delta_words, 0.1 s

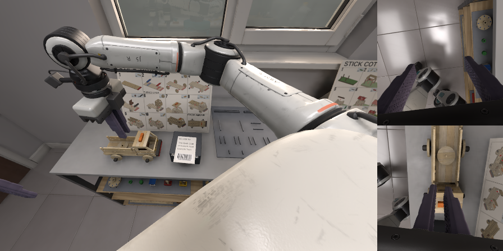R -224 342 269, -1 100 1, 15 -1 99, 14. L -404 350 28, 0 100 -1, 3 1 100, 86. Base. Head -33 49. Camera 498, 0 75 66, 100 0 0

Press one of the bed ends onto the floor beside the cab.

R right 60 down 7 away 13 cw 7 tipright 1 L right 0 tipaway 0 B500500500
